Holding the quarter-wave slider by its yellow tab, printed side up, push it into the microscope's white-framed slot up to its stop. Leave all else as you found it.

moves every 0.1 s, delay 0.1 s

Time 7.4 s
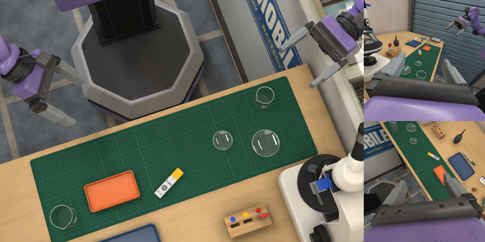C576 R442748319562573472490472404094e332732362 L561758343421507439438499579094e582746457

hold
L496501497
L491503493501499499491
L480506484503499497500
L470510475504498495494
L461513468505497494500
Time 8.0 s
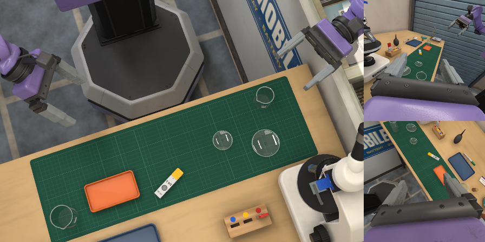C576 R442748319562573472490472404094e332732362 L557759340422509438438499578078e583745456

L457515465506497493495
L456515464506496493500
L457515465506496493494
L459515466506496493500
L459515466506497493494
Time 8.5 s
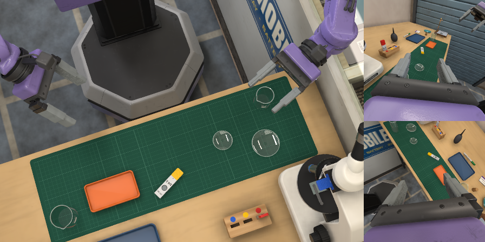C576 R442748319562573472490472404094e332732362 L540764325426521436435498576068e587729442

L459514466505497493500
L459513466505497494494
L458511467505496494500
L458509467506496494494
L457509466506496493500
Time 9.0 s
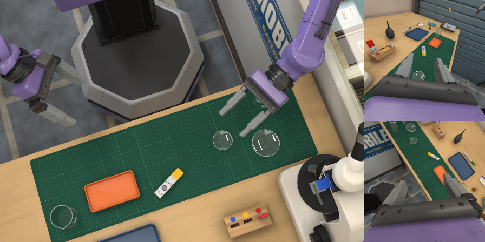C576 R442748319562573472490472404094e332732362 L524770311431533436432498573049e585719422

L457510465506497493494
L456513464506497493500
L455516464506496493494
L456520465506496493500
L458523467505496493500
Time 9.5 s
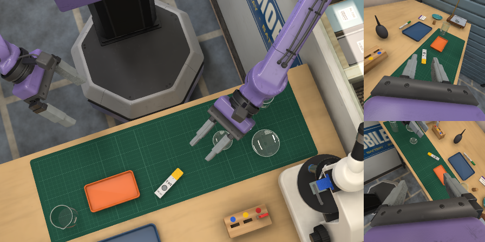C576 R442748319562573472490472404094e332732362 L506775297437545436428499570038e576712400

L466527474504497495500
L478530483
L489528491501499498500
L497523497
L499514499
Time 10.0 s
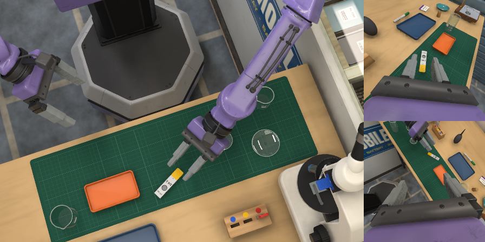C576 R442748319562573472490473404094e332732362 L495786288442552437426500568038e566715384

hold
hold
hold
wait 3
L500504500
L499509500500499501500
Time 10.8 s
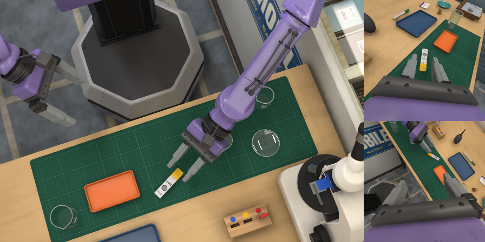C576 R442748319562573472490473404094e332732362 L495789288442552437426500568038e566718383

L499515500
L499518501
L499517501
L499514501
L500510500
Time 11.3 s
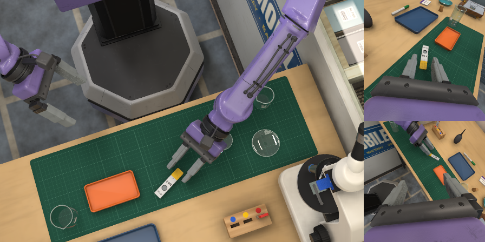C576 R442748319562573472490473404094e332732362 L495794288442551436426500567038e567724383

L500507500
hold
hold
hold
L500500500501500500462
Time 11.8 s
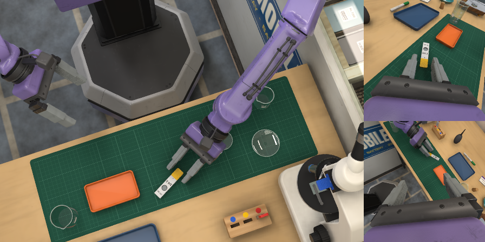C576 R442748319562573472490473404094e332732362 L495797288442551436426500567038e568726383

hold
hold
hold
hold
hold
L500494500
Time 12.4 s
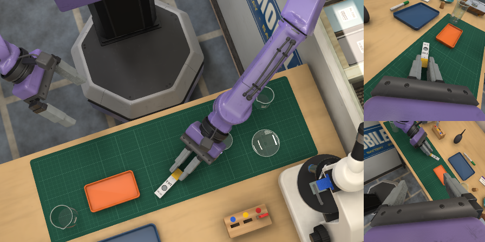C576 R442748319562573472490473404094e332732362 L495797288442552437426499567019e567726382

L500487500
L501474500
L501464500500499500500
L503458499500496500500
L506460498500493500500
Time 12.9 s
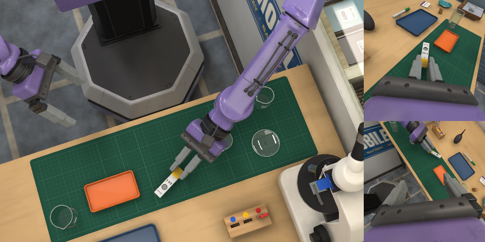C576 R442748319562573472490473404094e332732362 L495789288443552436425499566019e567720383

L510466496500488500500
L514472494500484500500
L517478493500480500500
L519481493500478500500e500489507
L520484494500477500500e499490505
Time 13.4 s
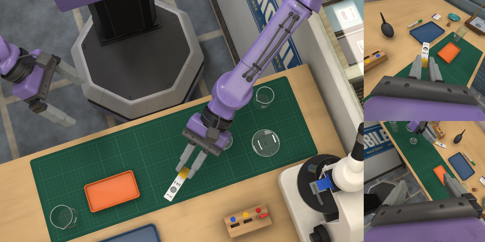C576 R442748319562573472490473404094e332732362 L500776286457552426414499550019e566709387

L521484494500476500500e496488503
L521485496500476499500
L521485496500477499500
L521486498500477499500
L520486498500478500500
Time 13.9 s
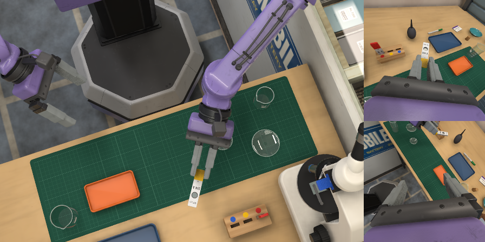C576 R442748319562573472490473404094e332732362 L509770284483552416402499519019e565704389

L520486500500478500500
L520486501500478500500
L520486502500478499500
L520487502500478499500
L521486503500478500500
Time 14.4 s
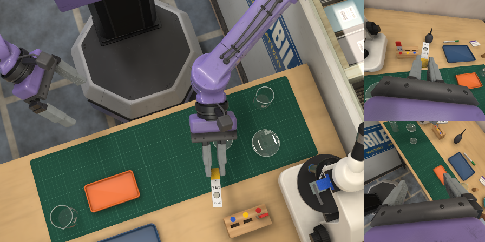C576 R442748319562573472490473404094e332732362 L517764284510552415401500488019e560698388

L521486504500478500500
L520486506500478500500
L520486507500477500500
L519486508500477500500
L519485508500477499500
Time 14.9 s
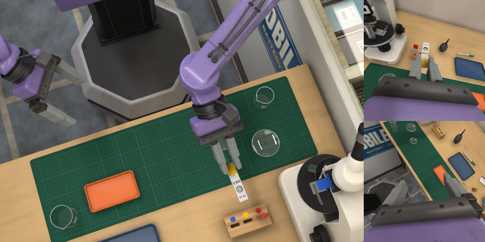C576 R442748319562573472490473404094e332732362 L525759286533552421408499461019e554693387

L519485509500477499500
L519485510500477499500
L518485512501476500500
L517485513501476500500
L517484513500476500500
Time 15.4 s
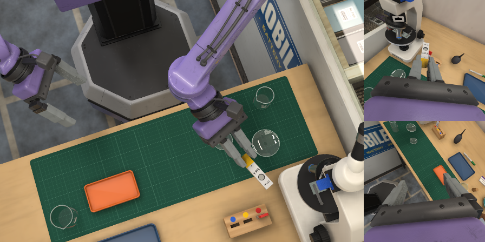C576 R442748319562573472490473404094e332732362 L533752290559552438428500431019e546688386

L516485514500476500500
L517486512500478500500
L518488509500481500500
L521492502500487500500
L522495497500492500500
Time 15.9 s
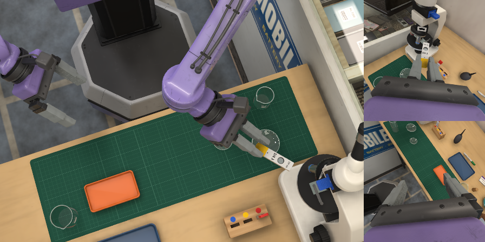C576 R442748319562573472490473404094e332732362 L540747295575552459452500412019e539686384

L519498494
L514499494
L508500496
hold
hold
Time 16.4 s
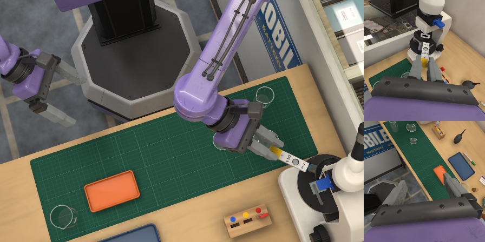C576 R442748319562573472490473404094e332732362 L546746293577552463457500410019e540687383

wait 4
L501500500
L503499500e498498501
L505499500
L506499499
L507500499
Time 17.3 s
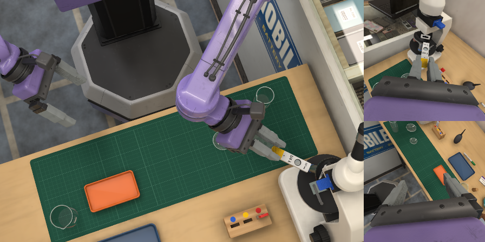C576 R442748319562573472490473404094e332732362 L548746293577552463457500410019e540686384

L507500499
L507500499
L507500499499500499500
L506499499
L506500499
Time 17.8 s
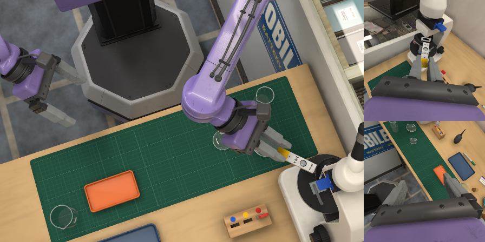C576 R442748319562573472490473404094e332732362 L550746293577552463457500410019e541687384

L506499498
L506500498
L506500498
L505500498
L505499498
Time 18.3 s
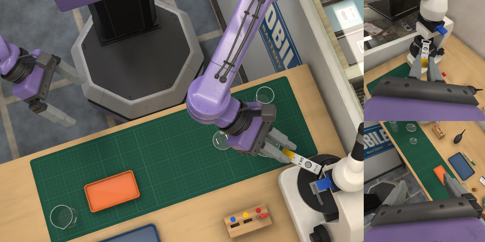C576 R442748319562573472490473404094e332732362 L553746292577551463457499410019e542687384

L504499498
L504500498
L503500499
L504500499
L504500498
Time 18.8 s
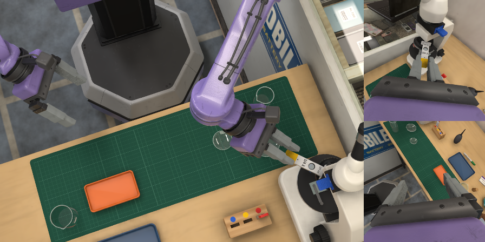C576 R442748319562573472490473404094e332732362 L554746291577551463457500410019e542688384

L505500498
L506500497
L506500497
L507500497
L507499497
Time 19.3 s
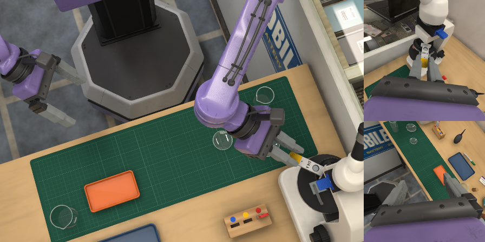C576 R442748319562573472490473404094e332732362 L557746290577551463457499410019e543688384

L507499497
L507499496
L507500497
L507500497
L508500496
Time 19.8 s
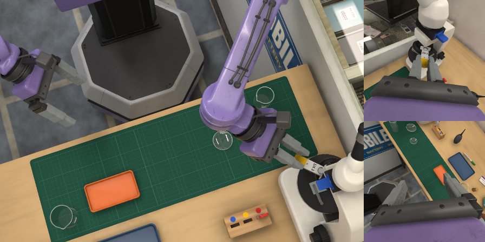C576 R442748319562573472490473404094e332732362 L559745289577551463457500410019e544689384

L508500496
L508500496
L507500496
L507500496
L508500496
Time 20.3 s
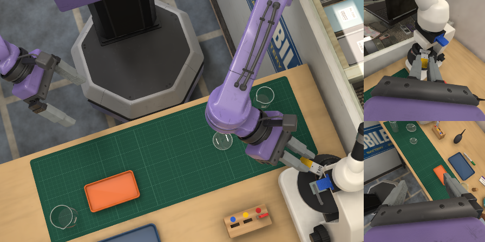C576 R442748319562573472490473404094e332732362 L562746287577551463457500410019e545690383

L509500496
L509500496
L509499496
L508499497
L508499497
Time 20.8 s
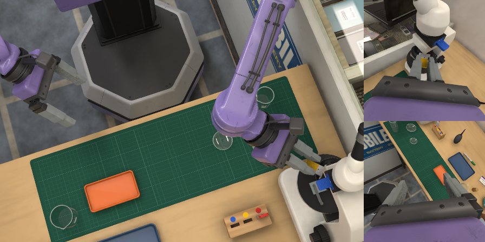C576 R442748319562573472490473404094e332732362 L565746286577552463457500410019e546691383

L508499496
L508500496
L507500497
L506499497
L505499497
